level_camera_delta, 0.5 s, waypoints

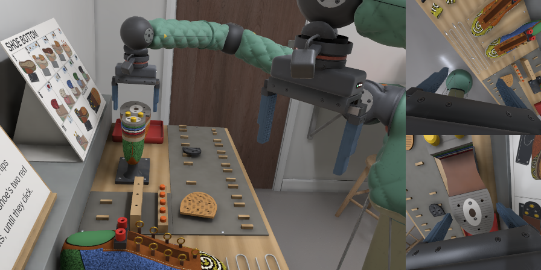R -162 362 1006, 0 100 0, -99 0 -11, 102. L 157 206 462, 0 100 0, -74 0 68, 110. Camera 524, 4 40 92, 100 -10 0

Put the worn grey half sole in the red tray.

R500501500500500500477 L500500500500500500500
